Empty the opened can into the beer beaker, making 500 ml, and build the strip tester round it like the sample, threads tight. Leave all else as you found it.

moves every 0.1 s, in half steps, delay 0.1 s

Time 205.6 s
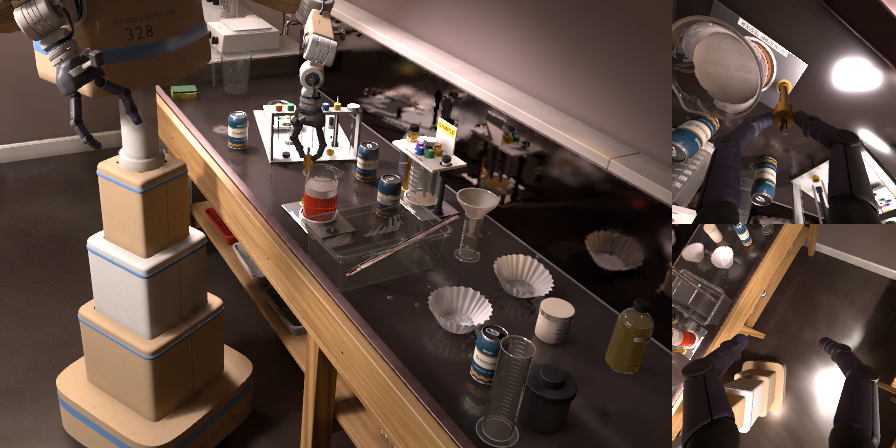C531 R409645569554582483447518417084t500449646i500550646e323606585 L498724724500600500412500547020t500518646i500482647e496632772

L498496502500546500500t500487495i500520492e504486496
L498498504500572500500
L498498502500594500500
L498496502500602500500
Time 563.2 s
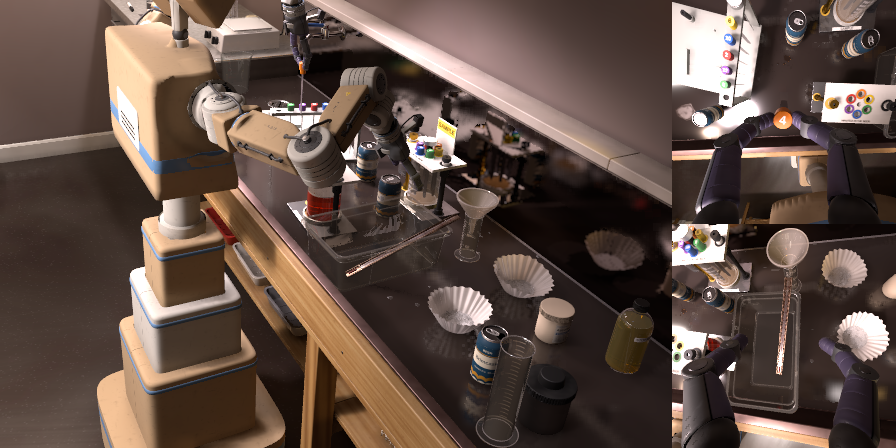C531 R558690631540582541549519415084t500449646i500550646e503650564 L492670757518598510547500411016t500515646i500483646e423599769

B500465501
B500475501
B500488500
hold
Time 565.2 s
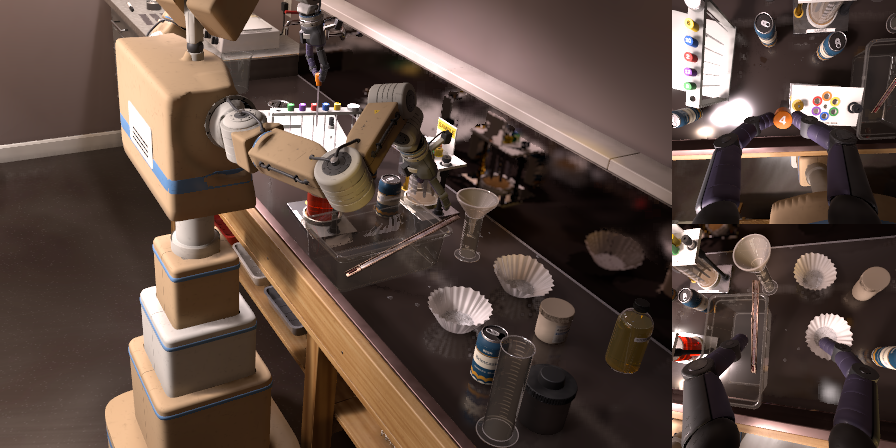C531 R570689611540582541549518415084t500449646i500550646e516650542 L503670737519598510547500412016t500515646i500483646e436599746

B500489500
B500489501
B500489501
B501489500
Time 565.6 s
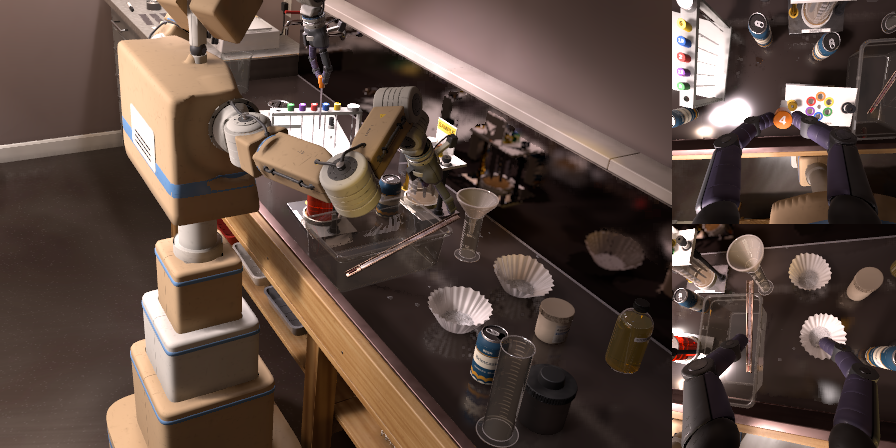C531 R572689606540582541549518415084t500449646i500550646e519650537 L505670732519598510547500412016t500515646i500483646e438599741

B501489500
B500490500
B500491501
B500491501
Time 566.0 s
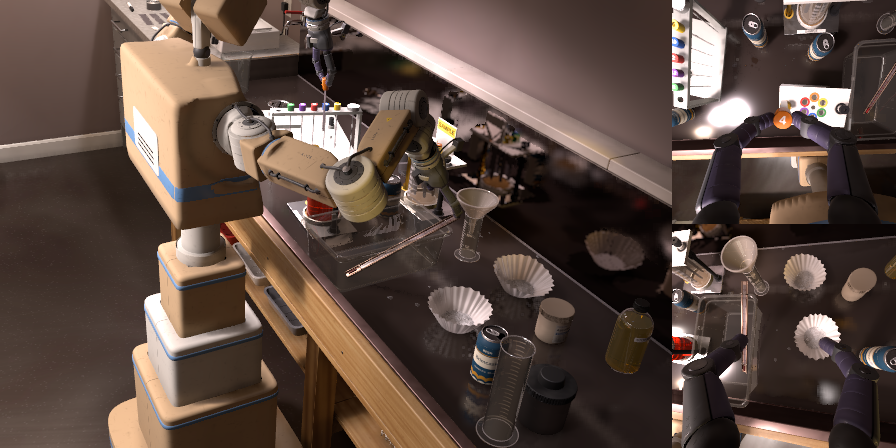C531 R575690603540582541549519415084t500449646i500550646e521650534 L508670729518598510547500412016t500515646i500483646e440599738

B500491500
B500492500
B500492500
B500493500
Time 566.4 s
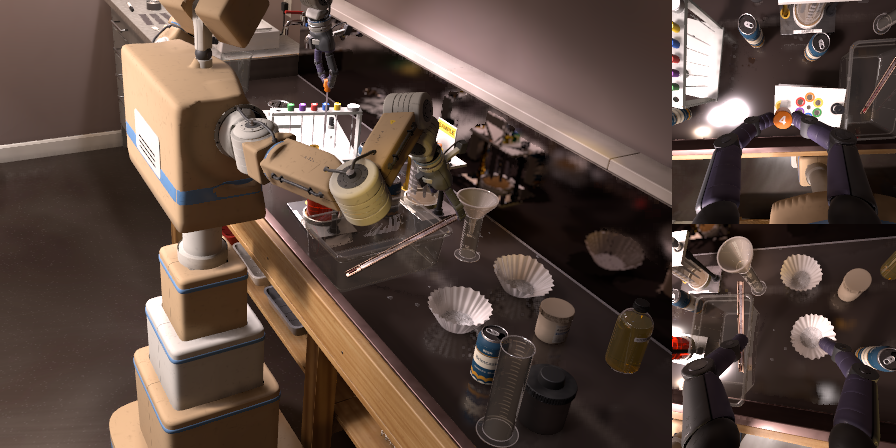C531 R576689600540582541549519415084t500449646i500550646e523650531 L509670726518598510547500412016t500515646i500483646e442599735

B500494500
B500495500
B500495500
B500496500
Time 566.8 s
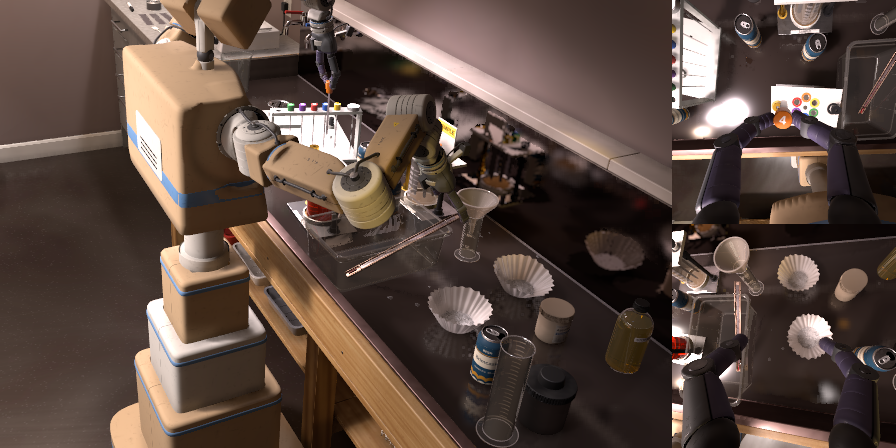C531 R578689598540582541549518415084t500449646i500550646e524650528 L510670723518598510547500412016t500515646i500483646e443599733

hold
B500499500
hold
hold
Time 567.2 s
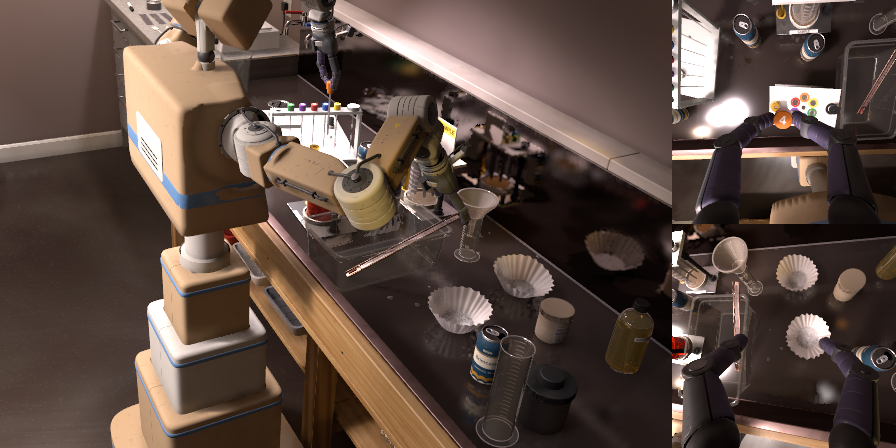C531 R578690597540582541549519415084t500449646i500550646e525650528 L511670723518598510547500412016t500515646i500483646e443599732

hold
hold
hold
hold
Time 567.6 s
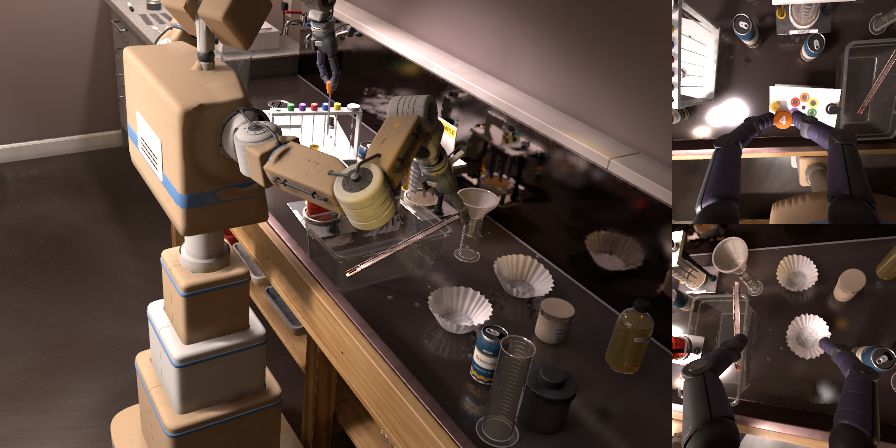C531 R578689597540582541549519415084t500449646i500550646e525650528 L511670723518598510547500412016t500515646i500483646e443599732

hold
hold
hold
hold
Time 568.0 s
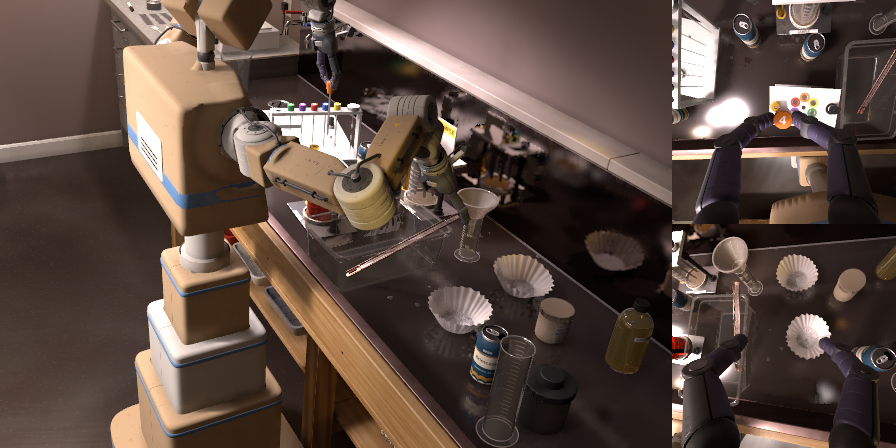C531 R578690597540582541549519415084t500449646i500550646e525650527 L511670723518598510547500412016t500515646i500483646e443599732

hold
hold
hold
hold
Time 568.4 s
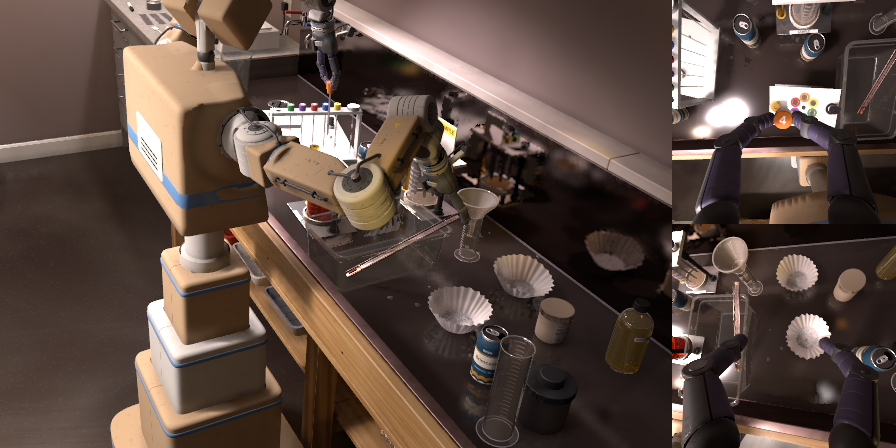C531 R578690597540582541549519415084t500449646i500550646e525650528 L511670723518598510547500412016t500515646i500483646e443599732

hold
hold
hold
hold
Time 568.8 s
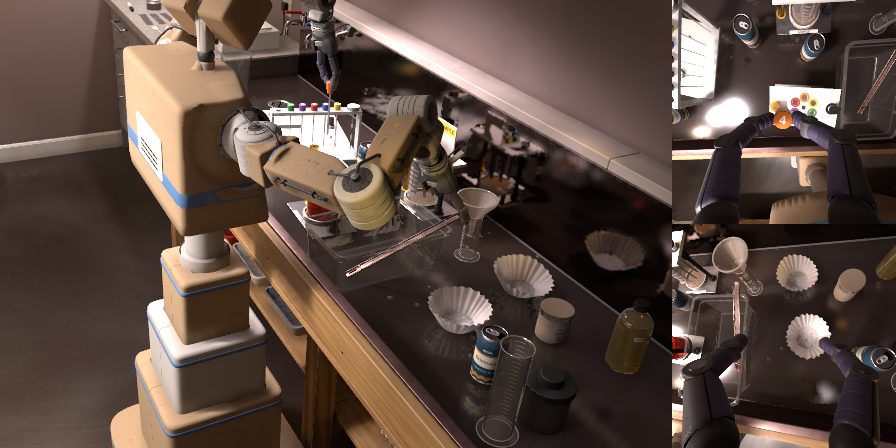C531 R578690597540582541549519415084t500449646i500550646e525650528 L511670723518598510547500412016t500515646i500483646e443599732

B499500500
B493500500
B486500500
B486500500
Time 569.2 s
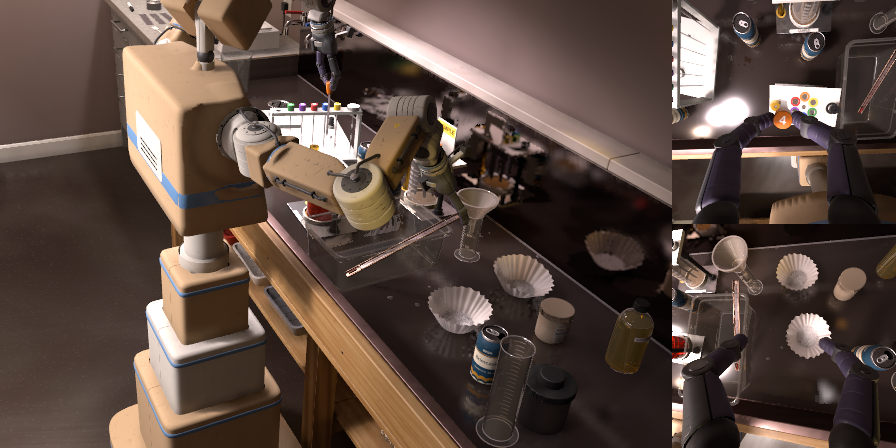C531 R577690596539582541549519415084t500449646i500550646e524650527 L510670722518598510547500412016t500515646i500483646e442599731

hold
hold
hold
hold
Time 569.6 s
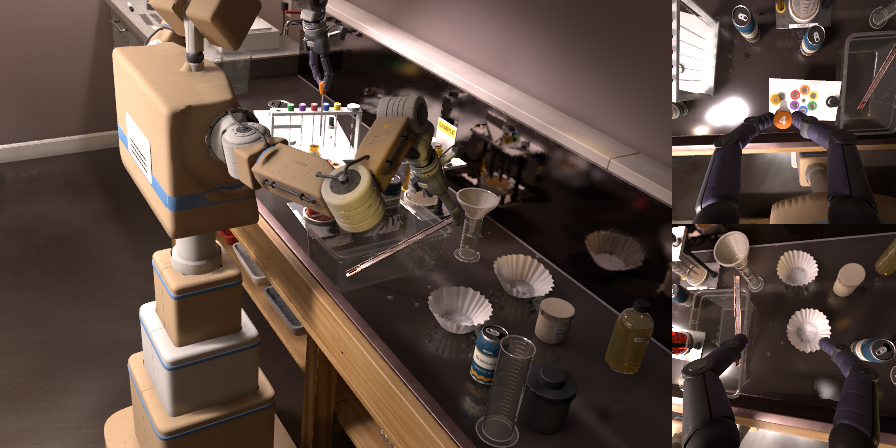C531 R574689595540582541549519415084t500449646i500550646e521650525 L506670720519598510547500412016t500515646i500483646e440599729

hold
hold
hold
hold
